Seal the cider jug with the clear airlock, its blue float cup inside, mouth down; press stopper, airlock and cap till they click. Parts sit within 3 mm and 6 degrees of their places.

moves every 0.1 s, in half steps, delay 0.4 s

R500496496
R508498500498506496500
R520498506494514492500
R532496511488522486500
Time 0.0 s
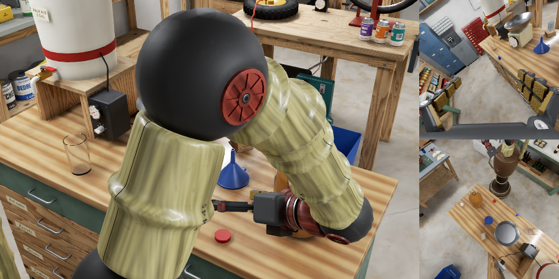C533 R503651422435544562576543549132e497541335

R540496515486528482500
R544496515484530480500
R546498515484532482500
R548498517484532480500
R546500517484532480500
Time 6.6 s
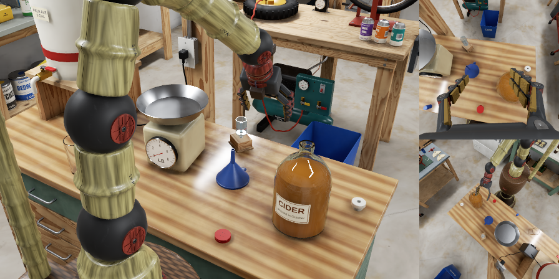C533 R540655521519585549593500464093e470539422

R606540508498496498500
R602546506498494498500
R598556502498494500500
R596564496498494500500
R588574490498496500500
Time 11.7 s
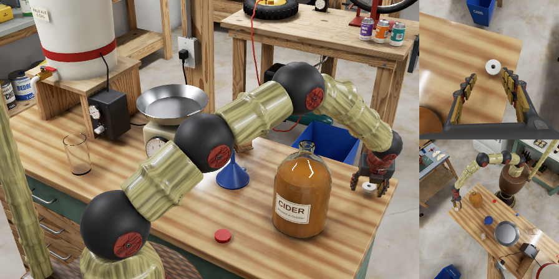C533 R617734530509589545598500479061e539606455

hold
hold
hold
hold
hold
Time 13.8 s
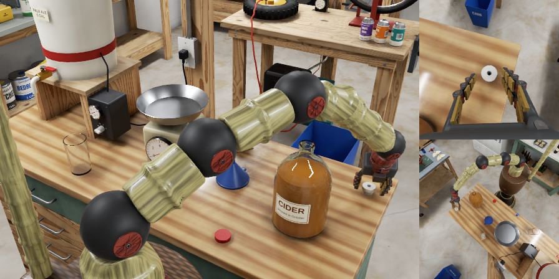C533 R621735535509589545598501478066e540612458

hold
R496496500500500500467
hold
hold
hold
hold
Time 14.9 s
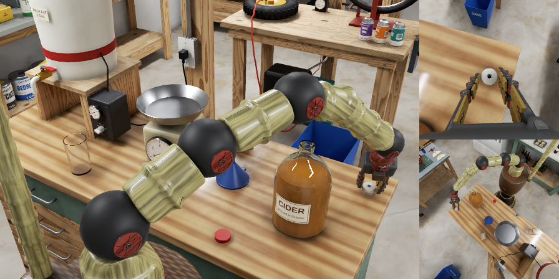C533 R621734536510589545598500478041e540612458

R496494498
R496478496500500500490
R492456494
R484426488
R472406483
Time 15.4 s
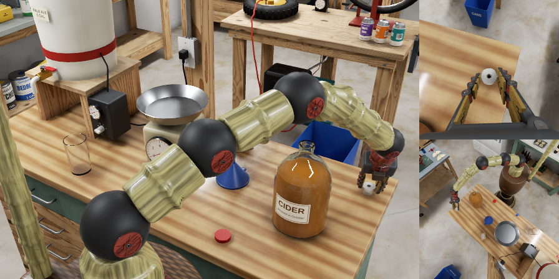C533 R621734536510589545598500478041e540612458

R466394477500500500500
R461392475
R459394475500502500500
R459396475
R457396473498502502500
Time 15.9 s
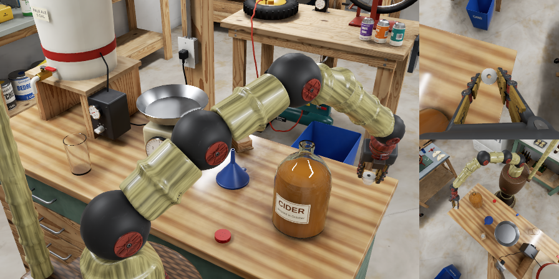C533 R617717533511588545598500478041e534596454

R455394471
R453396469498502502500
R451398469
R447400467500502502500
R445402465500504502500
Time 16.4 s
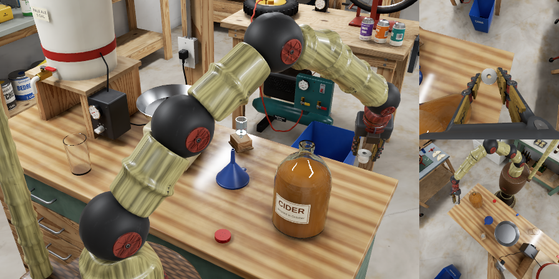C533 R606688525512589545597500476041e521574446

R443406461
R437410459498504500500
R431418455498506500500
R425424452500508502500
R419440446500508502500
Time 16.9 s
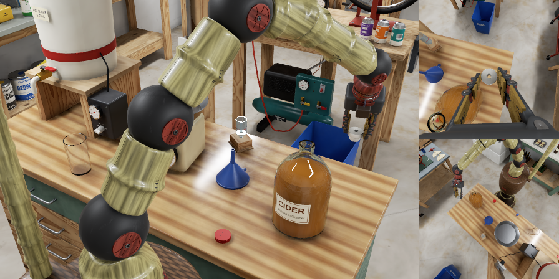C533 R592664516513588545596500473041e505556436

R413456442498510502500
R409482440498512502500
R409504440498512502500
R415528444498512502500
R427538449498512500500
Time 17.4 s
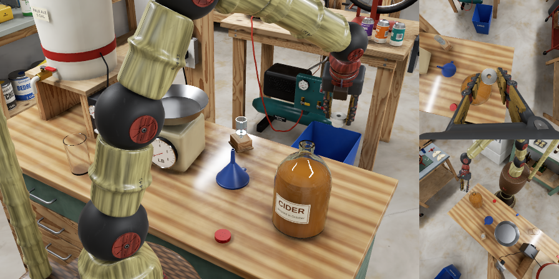C533 R575649505516588544594500466041e483543422

R447538463500510500500
R465528475500506502500e488494494
R484514486e500496502
Re504498504
hold
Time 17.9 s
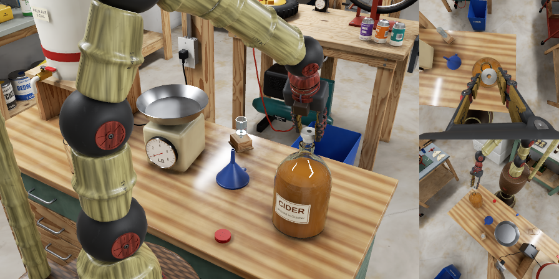C533 R555656492521588542590499456041e467538413

hold
hold
R504498514
R513500534
R523504552
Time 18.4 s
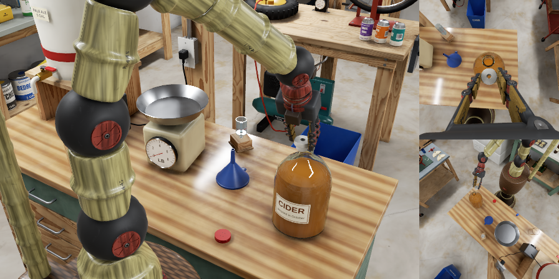C533 R553658490521589541589500455041e467538413

R525506556
R519512542
R510518524
R502518506
R498516498
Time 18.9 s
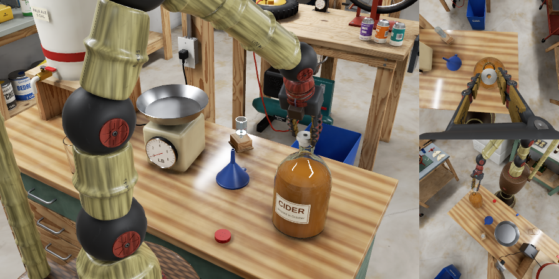C533 R557659500520589541589500455041e473539419

R498514496
R498516500
R498518500
R498516498
R498508498
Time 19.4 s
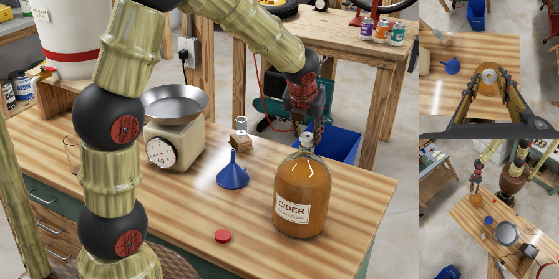C533 R559664503521589541589500455041e477541422

hold
hold
R498514498
R498522498
R496530498
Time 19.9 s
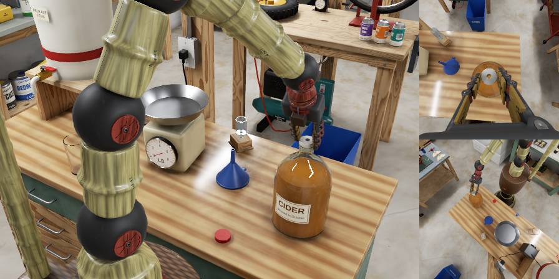C533 R559667503521588542589500455041e478542423

R496536498
hold
R498534498
hold
hold
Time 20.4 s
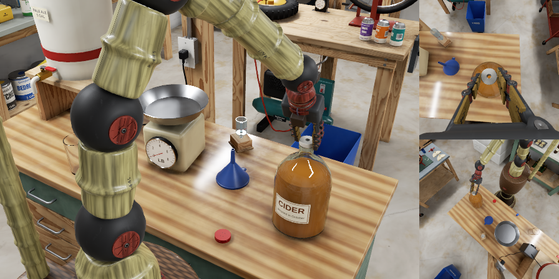C533 R559667503522587543589500455041e479542423

R496524498
R496516498
R496506498
R496498498496498502500
R496496498
R496494496
hold
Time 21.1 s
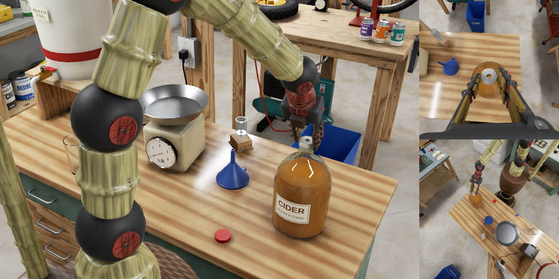C533 R559667503522588542589500454041e478542423

R496492496
hold
hold
R496496498
R496498498500500500529
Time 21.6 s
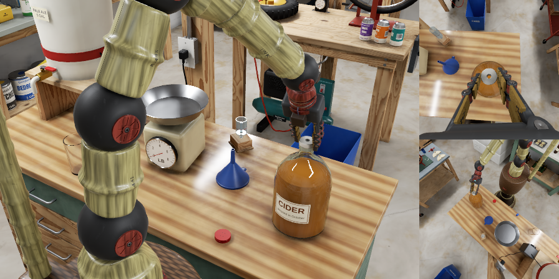C533 R559667503521589541589500455040e478542423

hold
hold
hold
hold
hold
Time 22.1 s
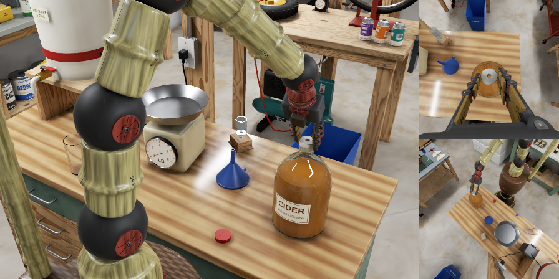C533 R559667503521589541589500455044e478542423

hold
hold
R498494498
R498476498
R498456502
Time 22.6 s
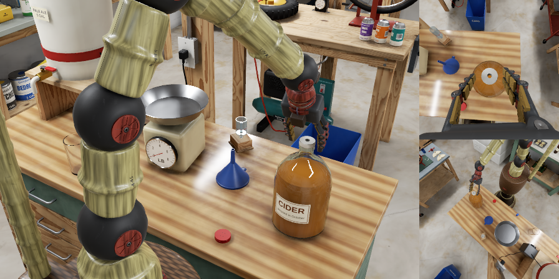C533 R559667503521589541589500455070e478542423

R499440530500496500500
R497438562500490500500
R494450592500486500500
R490464608500486500500
R482476614500484500500
R476478613502484500500
